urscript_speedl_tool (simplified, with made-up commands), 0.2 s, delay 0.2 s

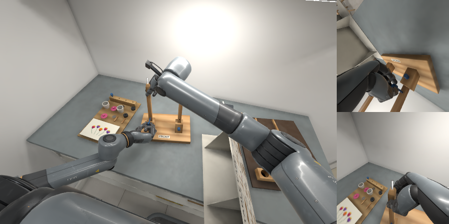R -89 426 495, -59 80 -9, 7 17 98, 11, tips 17 34 123, 25 61 125, 6 62 124, -13 54 121. L -101 563 408, 15 18 97, -85 -48 22, 5, tips 17 -37 123, 25 -60 124, 6 -57 124, -14 -43 56. Base. Head 17 49. Camera 684, 0 75 66, 100 0 0

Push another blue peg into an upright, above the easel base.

right: speedl(in_tool([-0.002, 0.000, 0.005, 0.00, 0.00, 0.00]), a=5)
right: rq_move(255)
right: set_thumb([0.000, 0.000, 0.000])
right: set_index([0.000, 0.000, 0.000])
right: set_middle([0.000, 0.000, 0.000])
right: set_ring([0.000, 0.000, 0.000])
left: speedl(in_tool([0.002, 0.007, 0.040, 0.04, 0.04, 0.03]), a=5)
left: rq_move(255)
left: set_thumb([0.005, -0.021, -0.020])
left: set_index([0.000, 0.013, -0.008])
left: set_middle([0.000, 0.013, -0.008])
left: set_ring([0.000, 0.000, 0.000])
set_base([0.000, 0.000, 0.00])
set_head([0.00, 0.00])
